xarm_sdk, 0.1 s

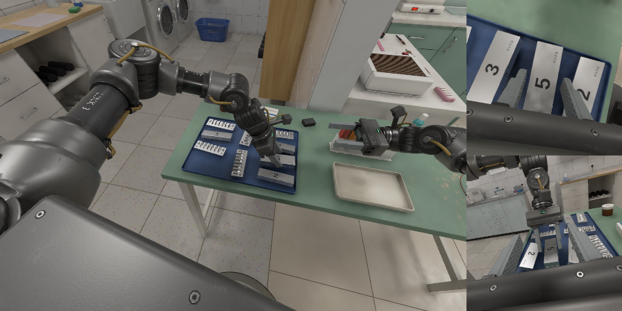R 615 -101 163, -26 97 0, 97 26 0, 68. L 567 40 42, 12 -53 -84, -97 -23 0, 52. Camera 121 29 564, 58 24 -78, 38 -93 0
right.set_servo_cartesian([615.3, -101.3, 163.4, 142.6, -89.6, 142.5])
right.set_gripper_position(524)
left.set_servo_cartesian([566.9, 40.2, 41.9, 179.8, -33.0, -76.6])
left.set_gripper_position(400)

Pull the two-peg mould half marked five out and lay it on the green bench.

left.set_servo_cartesian([567.1, 40.4, 39.5, 179.9, -33.0, -76.6])
